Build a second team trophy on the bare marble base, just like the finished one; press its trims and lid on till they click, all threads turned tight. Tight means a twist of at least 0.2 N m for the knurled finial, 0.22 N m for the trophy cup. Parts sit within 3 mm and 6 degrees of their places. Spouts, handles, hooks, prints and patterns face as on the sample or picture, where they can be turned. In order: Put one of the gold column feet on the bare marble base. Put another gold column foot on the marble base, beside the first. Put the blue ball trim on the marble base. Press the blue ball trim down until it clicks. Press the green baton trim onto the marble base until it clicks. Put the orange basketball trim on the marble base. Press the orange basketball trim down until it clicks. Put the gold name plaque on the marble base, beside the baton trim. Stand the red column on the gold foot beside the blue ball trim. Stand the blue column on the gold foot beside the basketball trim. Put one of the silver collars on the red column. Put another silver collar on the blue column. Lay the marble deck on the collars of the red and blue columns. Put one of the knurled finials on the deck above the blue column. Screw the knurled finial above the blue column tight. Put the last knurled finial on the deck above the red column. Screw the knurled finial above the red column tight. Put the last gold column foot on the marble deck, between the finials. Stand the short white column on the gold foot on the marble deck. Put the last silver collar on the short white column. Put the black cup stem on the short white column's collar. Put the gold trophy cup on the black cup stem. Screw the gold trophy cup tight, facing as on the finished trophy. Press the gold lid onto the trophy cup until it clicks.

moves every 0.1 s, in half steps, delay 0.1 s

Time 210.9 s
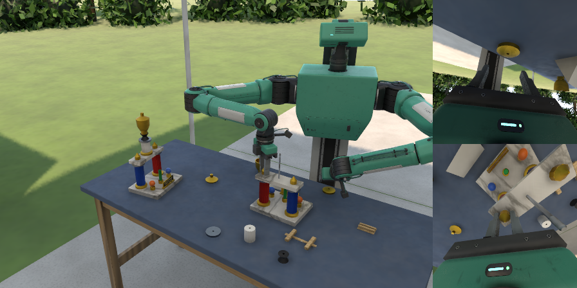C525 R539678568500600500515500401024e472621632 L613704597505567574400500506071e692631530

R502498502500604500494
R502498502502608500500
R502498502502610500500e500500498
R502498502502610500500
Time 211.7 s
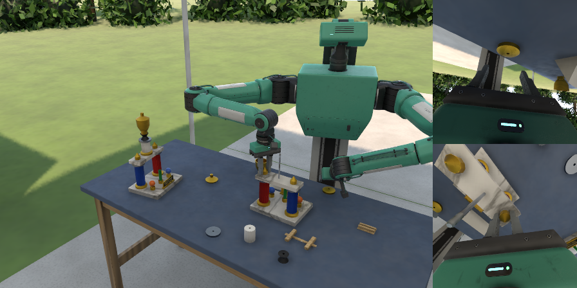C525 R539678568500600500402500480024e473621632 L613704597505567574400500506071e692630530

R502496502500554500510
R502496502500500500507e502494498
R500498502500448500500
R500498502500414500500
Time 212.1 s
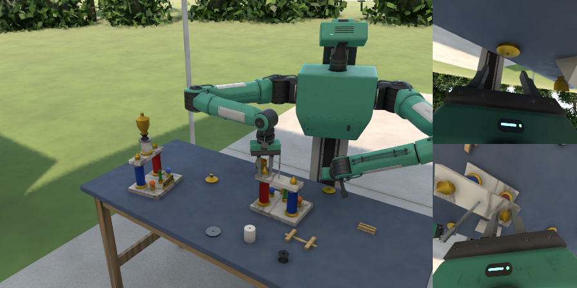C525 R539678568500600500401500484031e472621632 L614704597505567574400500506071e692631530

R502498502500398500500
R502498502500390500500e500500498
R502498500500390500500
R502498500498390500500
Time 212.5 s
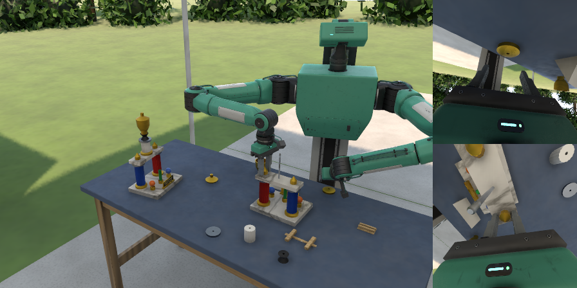C525 R539678568500600501442501419031e473621632 L613704597505567574400500506071e692631530

R502500502498390500500
R500498502498390500500e500498500 Le500504500
R500498502500394500500
R502496502500414500500
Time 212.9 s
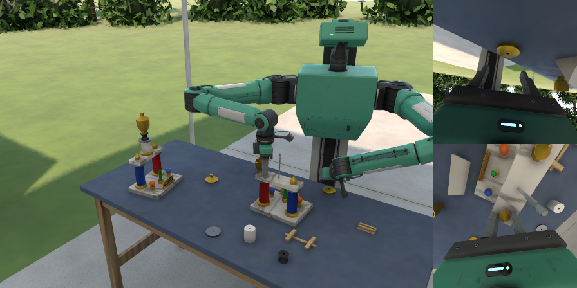C525 R539678568500600500518500402031e472621632 L613704597505567574400501506071e692631530

R502498502500440500500
R502498502500468500500
hold
hold
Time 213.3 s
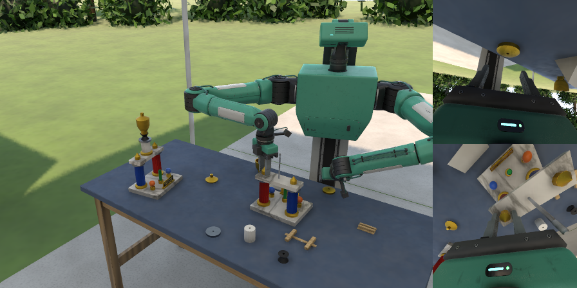C525 R539678568501600500545500411031e472622632 L613704597505567574400500506071e692631530

R502498502500532500488
R502498502500564502500
R500498502500588502500e500494498
R502498502500602500500
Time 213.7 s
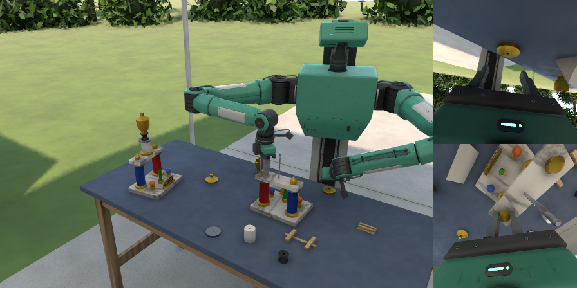C525 R539678568500600500497500400024e473621632 L613704597505567574400500506071e692631530

R502498502500610500494
R502498502500612500500e503498495
R502498502502610500500
R500498502502610500500
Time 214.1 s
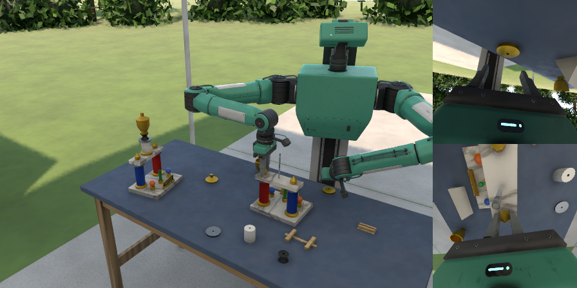C525 R539678568500600501432500427024e473621632 L614704597505567574400501506071e692631530

R500498502500612500500
R500498502500606500500e502494498
R502498502502586500500
R502498502502554500510
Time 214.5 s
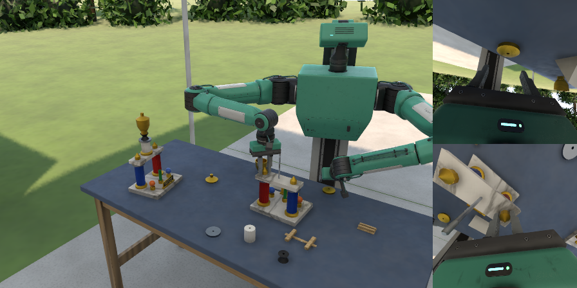C525 R539678568500600501400500493024e473620632 L614704597505567574400500506071e692631530

R502498502500502500507
R502498502500450500500
R500498502500414500500
R500498502498398500500
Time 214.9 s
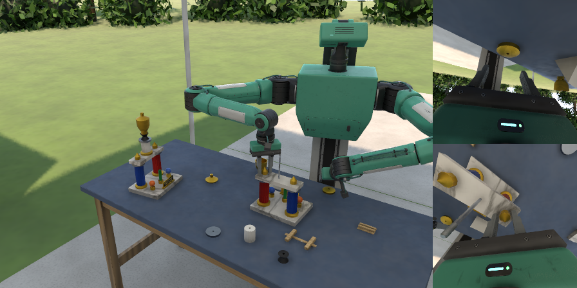C525 R539678568500600501406501467031e473621632 L613704597505567574400500506071e692631530

R502498502498392500500e502496498
R502498502500390500500
R502498500500390500500
R502498502500390500500
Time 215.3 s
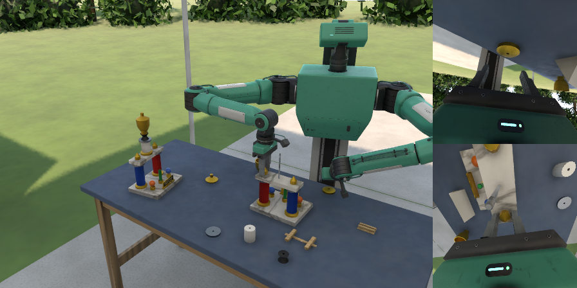C525 R539678568500600501460501408031e473621632 L614704597505567574400500506071e692631530

R500498502498390500500e498500502
R502498502498392500500
R502498502500414500500
R502498502500446500488
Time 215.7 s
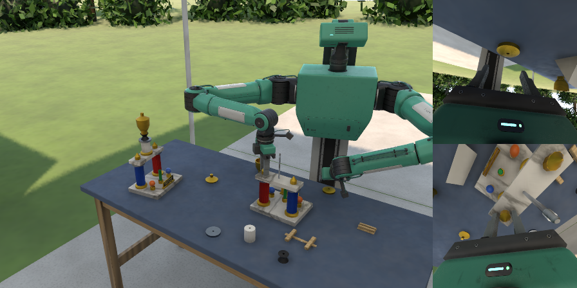C525 R539678568500600500533500405031e472622632 L613704597505567574400500506071e692631530

R502498500500500500500
R502498502500552500500
R500498502500586500500e502494498
R500498502500602500500
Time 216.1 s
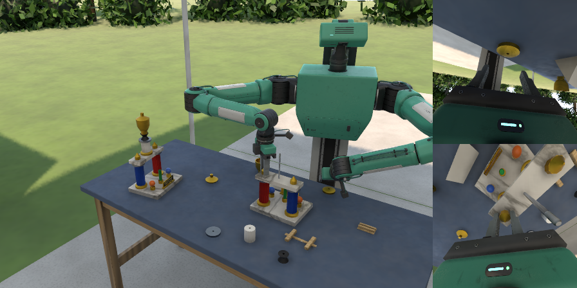C525 R539678568500600500507500400024e472621632 L613704597505567574400500506071e692631530

R500498502502610500494
R500498502502612500500
R502498502502612500500e500496498
R502498502502610500500
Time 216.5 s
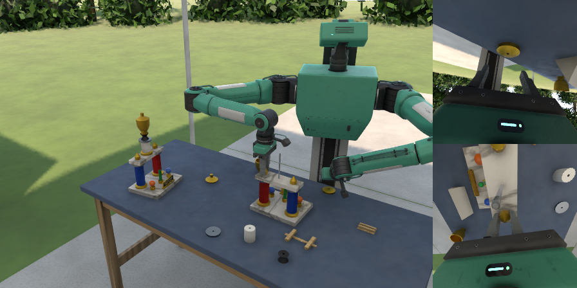C525 R539678568500600500424501435024e472621632 L613704597505567574400500506071e692631530

R502498502502610500500
R500498502502608500500
R500498502502586500500e503496495
R500498502502554500510
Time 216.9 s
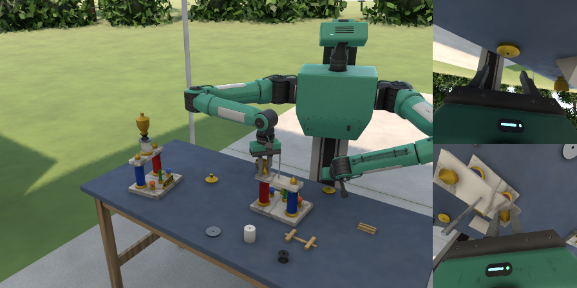C525 R539678568501600501400501493024e473621632 L614704597505567574400500506071e692631530

R502498502500500500507
R502498502500448500500
R502498502500414500500
R502498502498398500500
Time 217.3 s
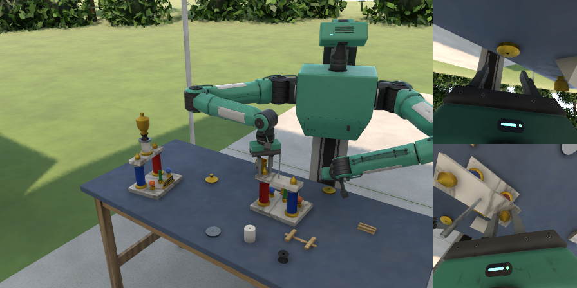C525 R539678568500600501409501458031e473621632 L613704597505567574400500506071e692631530

R502498502498392500500e502496498
R500498502500390500500
R502498502500388500500
R502498502498388500500
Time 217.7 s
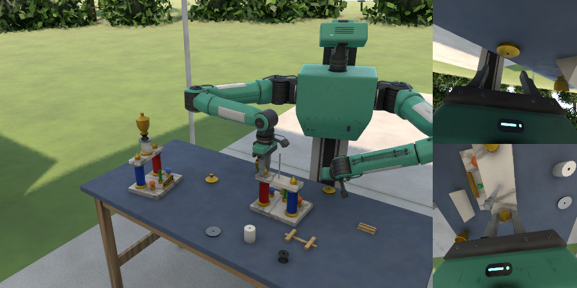C525 R539678568500600501470501405031e473621632 L613704597505567574400500506071e692631530

R502498502498390500500e502498498
R500498502500396500500
R502498500500416500500
R502498500500446500488
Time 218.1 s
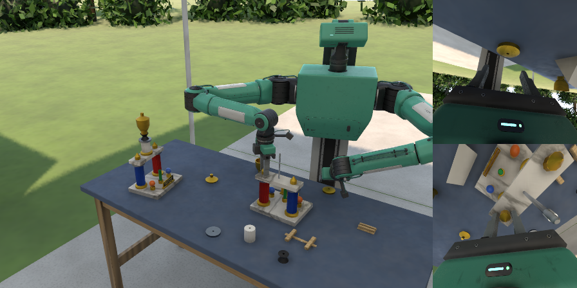C525 R539678568500600500532500405031e472621632 L613704597505567574400500506071e692631530

R502498502500500500500
R502498502500552500500
R502498502500586500500e503496495
R502498502500602500500
